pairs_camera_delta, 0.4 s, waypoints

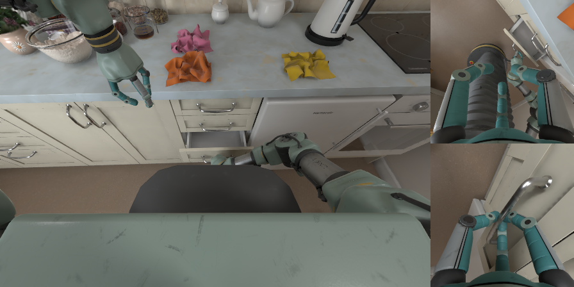R 16 100 882, -5 -1 100, -1 -100 -1, 0, tips 0 -13 145, 5 2 145, -5 2 145. L -209 -130 459, 9 50 86, 26 -85 46, 36, tips 0 26 146, 23 -13 147, -22 -13 146. Base. Head 0 60. Camera 1324, 0 -50 -87

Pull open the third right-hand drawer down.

R: position x=+1 y=+43 z=-28 rotation rx=-3.4 ry=+0.2 rz=+0.0 grip=+42 thumb thumb_x=+0 thumb_y=+29 thumb_z=-22 index index_x=-35 index_y=-19 index_z=-37 middle middle_x=+35 middle_y=-20 middle_z=-37 | L: position x=+0 y=+0 z=-1 rotation rx=+0.0 ry=-0.1 rz=+0.0 thumb thumb_x=+0 thumb_y=+0 thumb_z=+0 index index_x=+0 index_y=+0 index_z=+0 middle middle_x=+0 middle_y=+0 middle_z=+0
